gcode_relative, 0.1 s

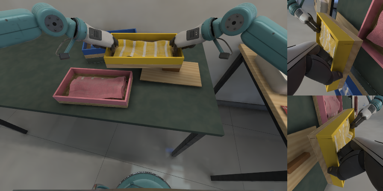R 651 -149 160, 64 0 -77, -1 100 -1, 1, tips 15 38 124, 20 54 126, 4 54 125. L 651 147 160, 64 0 -77, 0 100 0, 1, tips 14 -37 124, 18 -53 125, 5 -54 126. Base. Head 0 55. Camera 185 0 468, 57 0 -82, 0 -100 0

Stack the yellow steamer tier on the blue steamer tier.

T1 G91 G1 X0.0 Y0.0 Z0.0 A0.0 B0.0 C0.0 S0.0
T2 G91 G1 X0.0 Y0.0 Z0.0 A0.0 B0.0 C0.0 S0.0
M100 (base) 2.1 0.5 0.1
